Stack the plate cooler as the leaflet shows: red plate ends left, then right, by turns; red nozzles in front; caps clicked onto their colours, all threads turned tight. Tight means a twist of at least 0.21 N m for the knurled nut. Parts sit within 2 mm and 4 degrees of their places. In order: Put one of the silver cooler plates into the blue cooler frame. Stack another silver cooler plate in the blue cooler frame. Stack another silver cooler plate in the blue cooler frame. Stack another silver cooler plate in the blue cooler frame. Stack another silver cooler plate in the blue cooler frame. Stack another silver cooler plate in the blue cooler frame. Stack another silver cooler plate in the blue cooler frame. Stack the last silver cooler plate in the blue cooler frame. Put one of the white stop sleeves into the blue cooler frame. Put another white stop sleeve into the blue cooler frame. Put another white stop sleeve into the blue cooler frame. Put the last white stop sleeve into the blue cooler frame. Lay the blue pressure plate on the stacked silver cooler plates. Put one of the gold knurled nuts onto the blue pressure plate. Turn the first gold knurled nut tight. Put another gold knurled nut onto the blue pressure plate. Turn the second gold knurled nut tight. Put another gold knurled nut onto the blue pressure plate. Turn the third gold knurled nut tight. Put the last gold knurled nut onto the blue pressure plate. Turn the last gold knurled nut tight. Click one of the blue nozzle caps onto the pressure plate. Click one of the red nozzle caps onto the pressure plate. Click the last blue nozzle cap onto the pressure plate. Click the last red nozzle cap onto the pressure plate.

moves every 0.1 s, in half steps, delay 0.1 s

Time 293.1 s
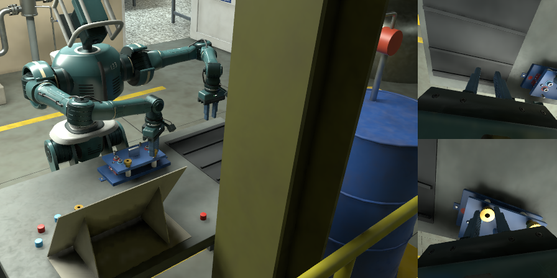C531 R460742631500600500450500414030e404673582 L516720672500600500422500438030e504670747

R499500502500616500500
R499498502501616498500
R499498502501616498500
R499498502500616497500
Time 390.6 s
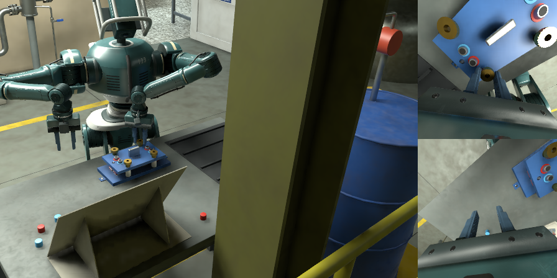C531 R385721598500600500596500529040e313673621 L443741650501600500413500550029e511655657

L500500500502618501500
L500500500502616501500e504506500
L500500500502616501500
L500500500502616501500
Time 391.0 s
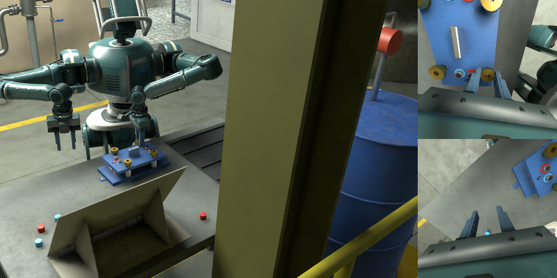C531 R385721598500600500596500529040e313673621 L443741650501600500474500596029e512656657

L500500500502616501500e502504501
L500500500502616501500
L500500500502618501500
L500500500502618501500
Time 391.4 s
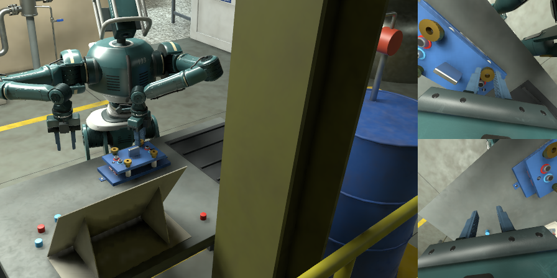C531 R385721598500600500596500529040e313673621 L443741650500600500557500582029e513658657

L500500500500618500500e498500499
L500500500500618500500
L500500500502618501500
L500500500500480500500
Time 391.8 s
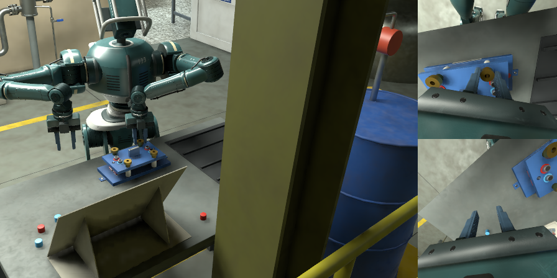C531 R385721598500600500596500529040e313673621 L443741650500600500600500507029e513659657

hold
L500500500
hold
hold
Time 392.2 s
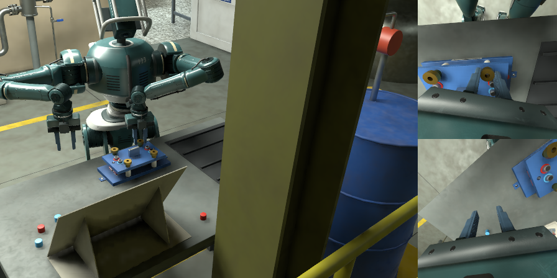C531 R385721598500600500596500529040e313673621 L443741650500600500593500537029e513659657

L500500500500508500490
L500500500500518500500
L500500500500530500500e496494500
L500500500500538500500
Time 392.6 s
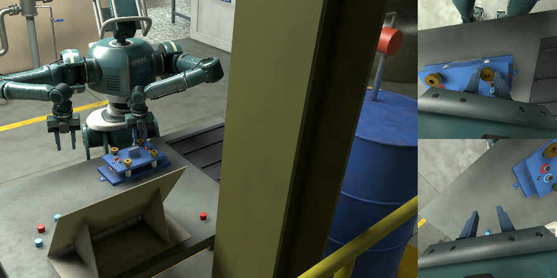C531 R385721598500600500596500529040e313673621 L443741650500600500598500521028e513659657

L500500500500540500500
L500500500502540501500
L500500500502530501500
L500500500500518500500
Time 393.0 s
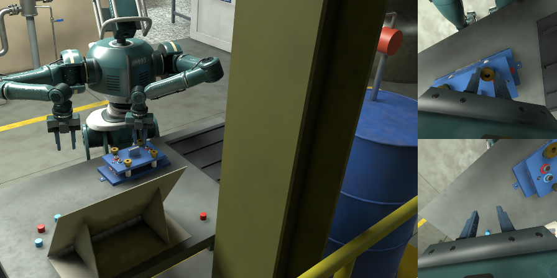C531 R385721598500600500596500529040e313673621 L443741650500600500600500498028e513659657

hold
hold
R499504487500496500511 L500500500500504500512
R501512468500488500500 L500498500
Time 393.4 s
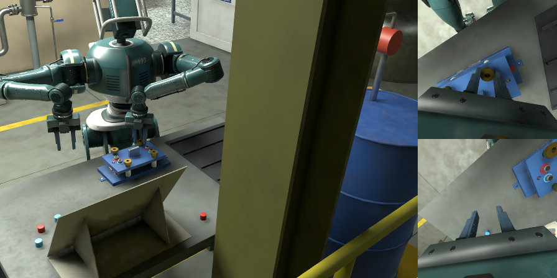C531 R385721597500600500595500530045e313673620 L443741650500600500600500495030e513659657

R503526443500478500500 L500486500
R504536417500470500500 L502468501500500500500
R504544392500462500500 L509452500500498500500
R505548380500458500500 L523446502500496500500
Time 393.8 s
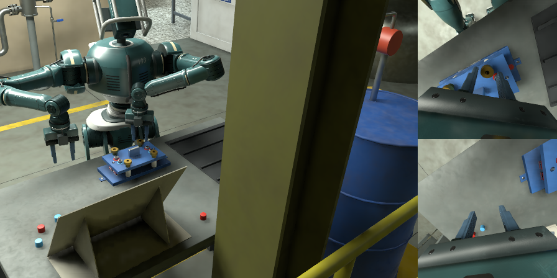C531 R386729579500600501587500550051e319676615 L444735650500600500600500495040e515656659

R506550376500456500500e556510457 L550460505500490500500
R504550377498456499500e562508457 L580474507500484500500
R503546394498462499500 L608482508502478501500
R503538414497468501500 L625484509502476501500e594502615
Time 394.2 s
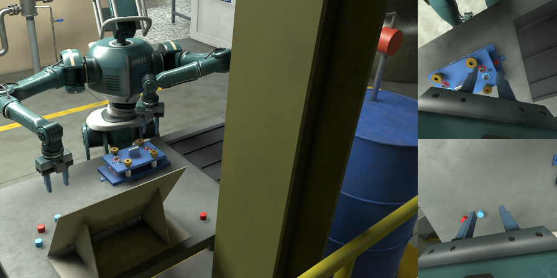C531 R387741552500600501565499576051e332678606 L464727652499600500600501509040e530653674

R504528445497480501500 L632484512501474498500
R502524470498490499500 L634482513501474498500
R501516487498496499500 L632482512501474498500
R500510496 L633482510501474498500
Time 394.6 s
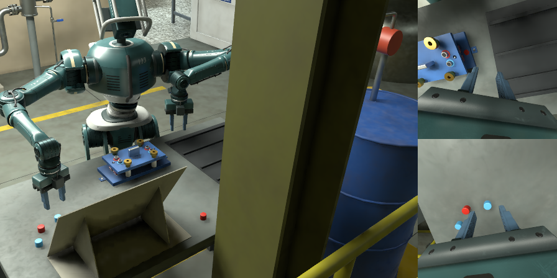C531 R387745546500600500559500581051e339681603 L493723654499600500596501528040e546657703

R501506498 L631484510501474498500e522524608
L623486508501476498500
R500500500 L598488506501482498500
L570492505501486498500
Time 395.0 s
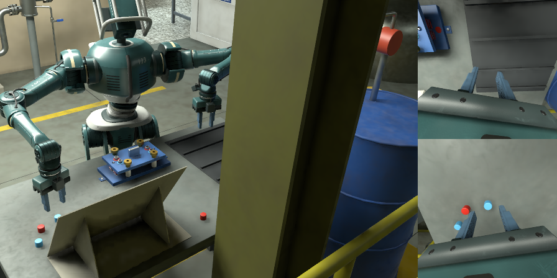C531 R387746546500600500559500581051e339681603 L517721656499600500590501543040e550663723

L540494502
L517498501
hold
hold
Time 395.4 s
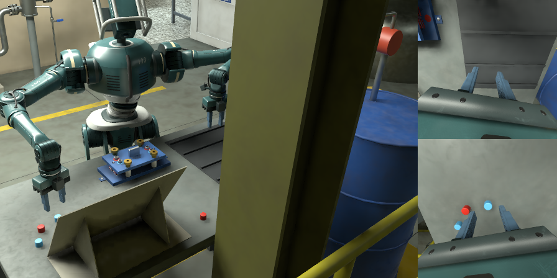C531 R387746546500600500559500581051e339681603 L521720656500600500589500545040e550664726

hold
R503508499500498500488
R503516499
R505526498500500500500
R506534496
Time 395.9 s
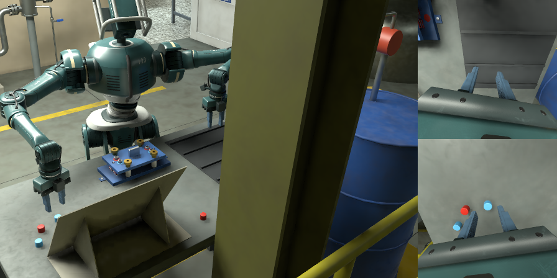C531 R388749545500600500559500581039e340682603 L521720656500600500589500545040e550664725

R506534496
R503530497
R500530500
R500532500
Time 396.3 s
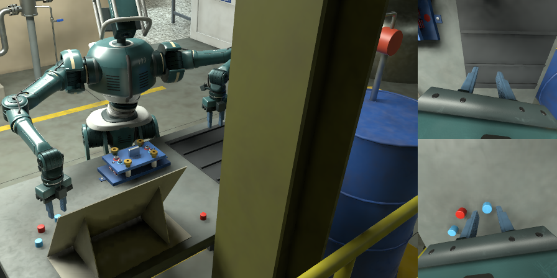C531 R389755545500600500559500581039e342685602 L521720656500600500589500545040e550664725

R500526500
R500516500
R500506500
hold
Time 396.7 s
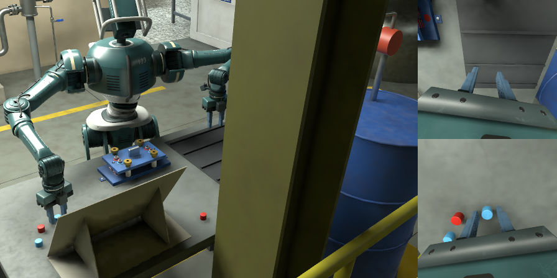C531 R389760545500600500559500581039e342687602 L520720656500600500589500545040e550664725

hold
R500500500500500500472
hold
hold
hold
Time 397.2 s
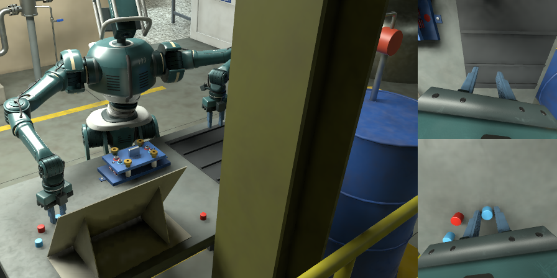C531 R389760545500600500559500581022e342687602 L520720656500600500589500545040e550664725

hold
hold
R500492500
R500478500
R503456503
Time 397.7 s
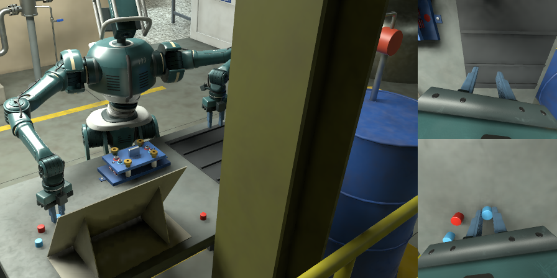C531 R389758545500600500559500581022e342686602 L520720656500600500589500545040e550664725

R507438510
R513438525
R526452551
R543468576
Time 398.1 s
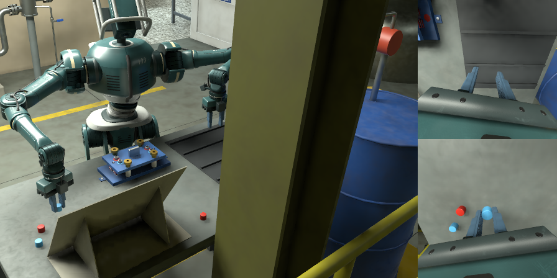C531 R391747549500600500559500581022e338681604 L521720656500600500589500545040e550664725

R558474597
R563476611
R565476616
R565476616e514486493
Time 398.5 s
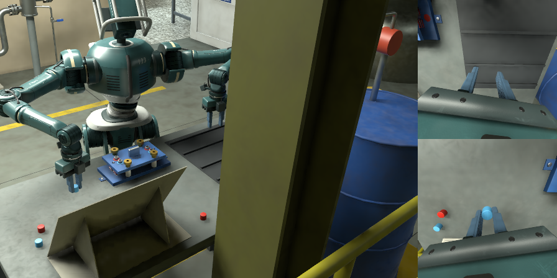C531 R403741571500600500559500581022e335679605 L521720656500600500589500545040e550664725

R567474617500500500500e523482488
R569474617 L500500500
R569476617
R562478608
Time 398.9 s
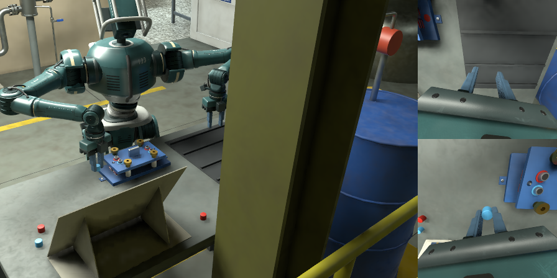C531 R419734600500600499559501581022e343676601 L520720656500600500589500545040e550664725

R557480595
R543488571
R529500548
R515508526501500498500
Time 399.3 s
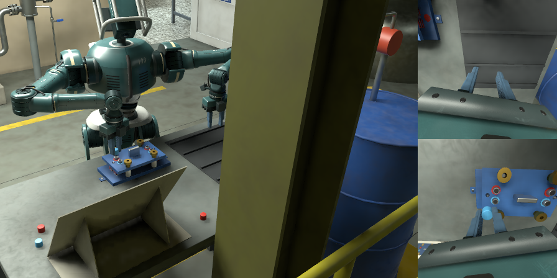C531 R428731615499600500559501581022e355675598 L521720656500600500589500545040e550664725

R504510511
R500508500
R501506498
hold
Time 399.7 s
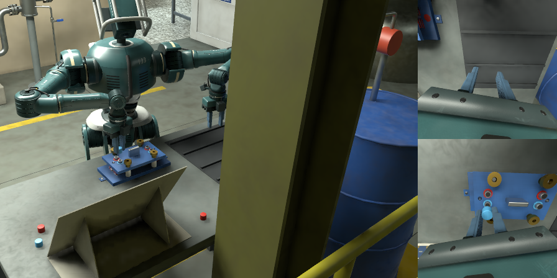C531 R429733617500600500559500581022e355676598 L520720656500600500589500545040e550664725

hold
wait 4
R500506500
R500514500
R500524500
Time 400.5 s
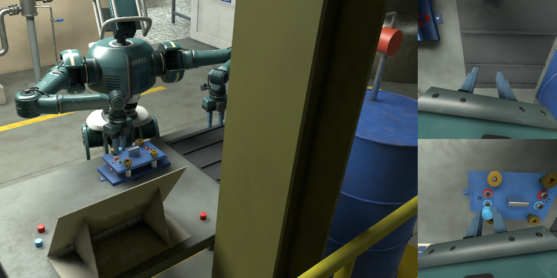C531 R429734617500600500559500581022e355677598 L520720656500600500589500545040e550664725

R503530499
R503528499
R500524500
R500520500
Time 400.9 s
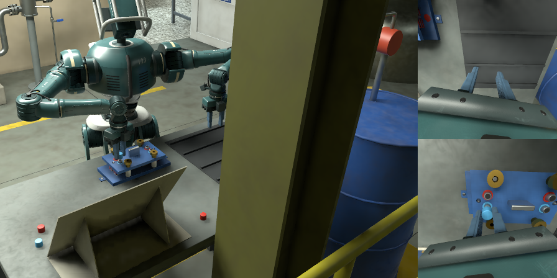C531 R429741617500600500559500581022e356680598 L520720656500600500589500545040e550664725

R500516500
R500514500
R500514500e504496500
R500512500e504496500
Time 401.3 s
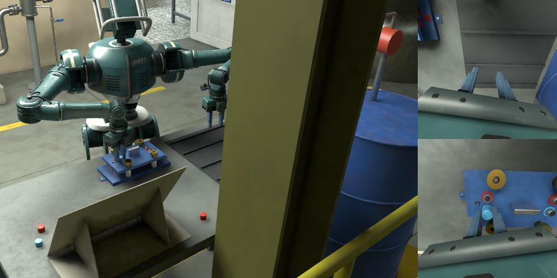C531 R429744617500600500559500581022e356681598 L520720656500600500589500545040e550664725

R500512500e502506501
hold
R500512500
hold
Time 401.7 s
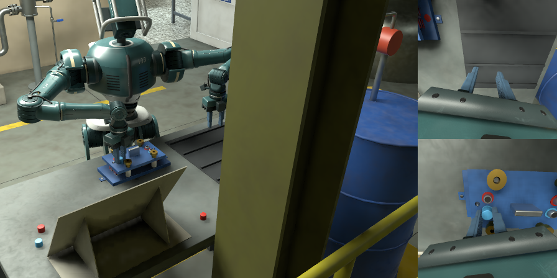C531 R429744617500600500559500581022e356681598 L520720656500600500589500545040e550664725

hold
R500508500
R500504500
R500500500
R500496500
hold
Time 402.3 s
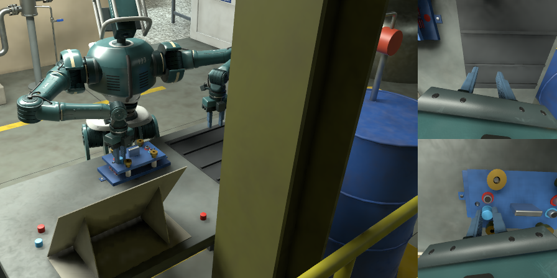C531 R429744617500600500559500581022e356681598 L520720656500600500589500545040e550664725

hold
R500500500
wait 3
R500500500500500500510
hold
hold
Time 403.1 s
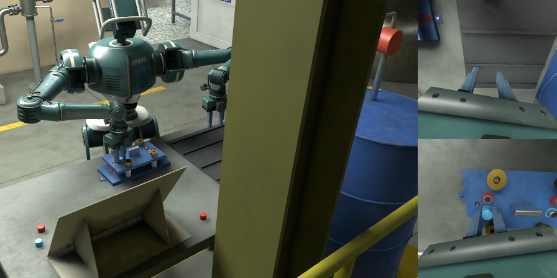C531 R429744617500600500559500581032e356681598 L520720656500600500589500545040e550664725

hold
R500494500
R500478500
R498458499
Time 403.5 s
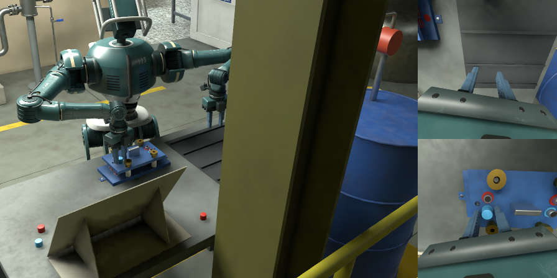C531 R429742617500600500559500581032e356680598 L520720656500600500589500545040e550664725

R494442493
R485444478500504500500
R473468453499510502500
R459494430500512500500
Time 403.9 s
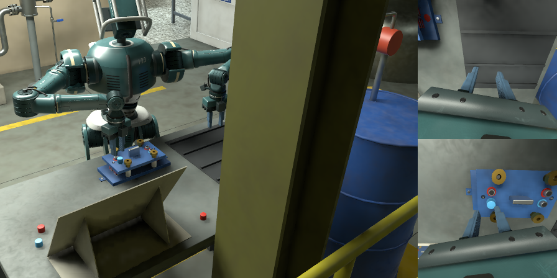C531 R425732610500600500563500578032e351676599 L521720656500600500589500545040e550664725

R445508406502516501500
R434514392502520501519
R430518386500520500500
R431518384497520501500
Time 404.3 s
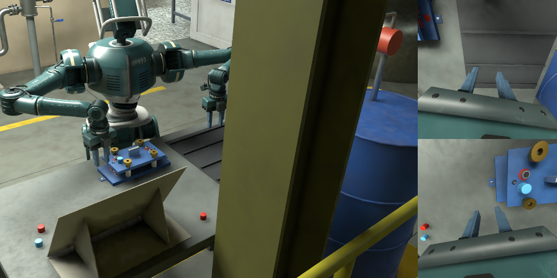C531 R411735586500600501573499568047e338677603 L520720656500600500589500545040e550664725

R431516384497520501500e473502512
R431516384500520500500e483500508
R431516383500520500500e497500501
R431518383499522502500
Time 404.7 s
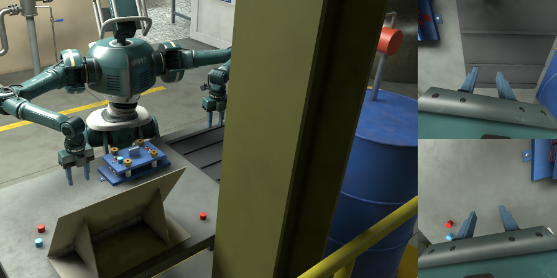C531 R396739560500600501583500556051e334678605 L520720656500600500589500545040e550664725

R433516383497522501500
R437514389498518499500
R444514403498516499500
R455516419497514501500
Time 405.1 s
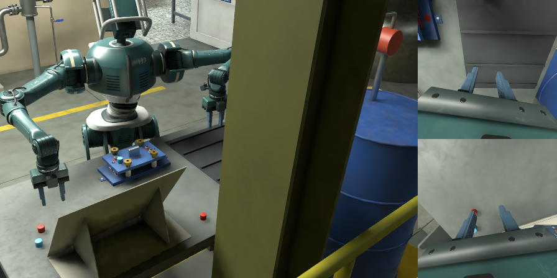C531 R384742539500600501589499545051e341680602 L520720656500600500589500545040e550664725

R471516446497510501500
R487516470
R497514488
R502510496
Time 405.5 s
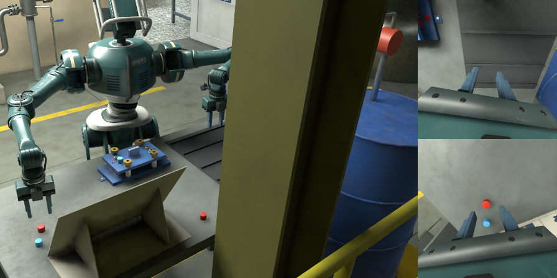C531 R379745532500600500591500541051e348682600 L520720656500600500589500545040e550664725

hold
hold
hold
hold
hold
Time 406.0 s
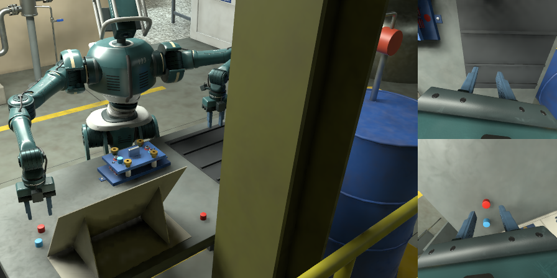C531 R379746532500600500591500541051e348682600 L520720656500600500589500545040e550664725

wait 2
R498508499500502500488
R499518497
R499528497
R497534497
R496534498
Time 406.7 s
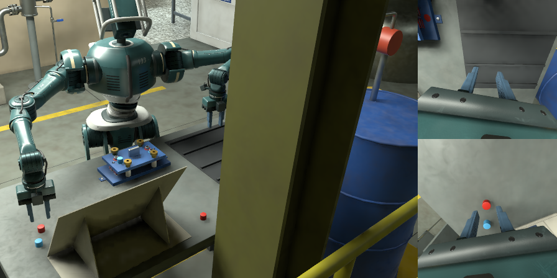C531 R379751531500600500592500540039e349685600 L520720656500600500589500545040e550664725

R500530500
R500530500
R500532500
R500526500
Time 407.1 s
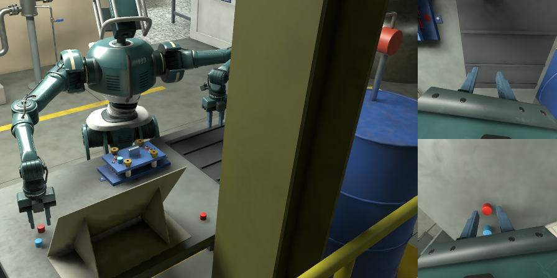C531 R379757531500600500591500540039e351688600 L520720656500600500589500545040e550664725

R500516500
R500508500
hold
hold
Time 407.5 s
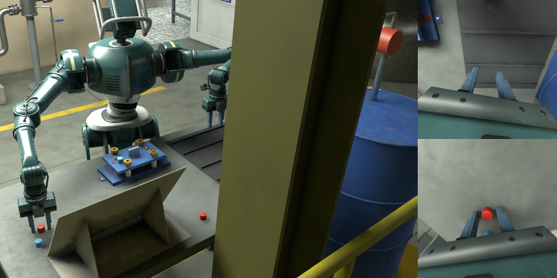C531 R379760531500600500591500540039e352689600 L520720656500600500589500545040e550664725

R500500500502500501472
hold
hold
hold
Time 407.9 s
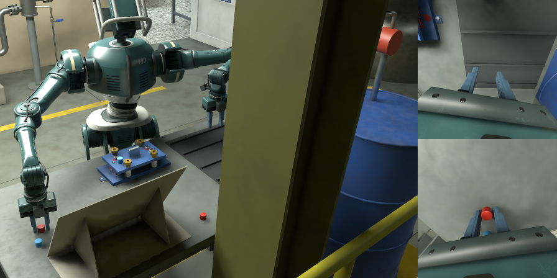C531 R379760531500600501591500540022e352689600 L520720656500600500589500545040e550664725

hold
hold
R500496500
R500484500
R500468500
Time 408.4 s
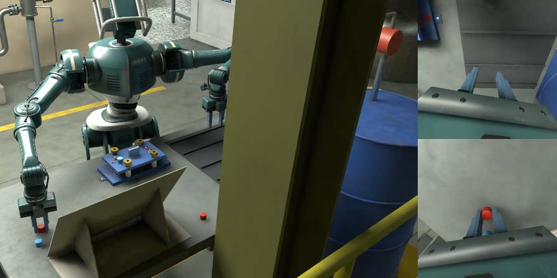C531 R379759531500600500592500540022e352688600 L520720656500600500589500545040e550664725

R504448506
R509434515
R518444539
R531464564
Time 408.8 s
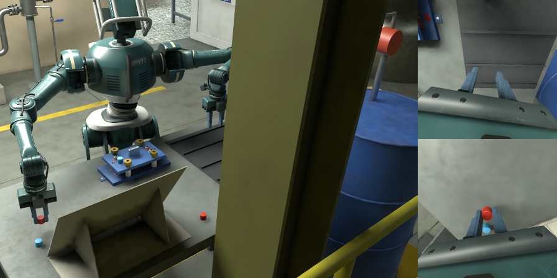C531 R380748533499600500592501540022e345682601 L521720656500600500589500545040e550664725

R546476590
R557480610
R561480621
R562480621501500498500e473484512
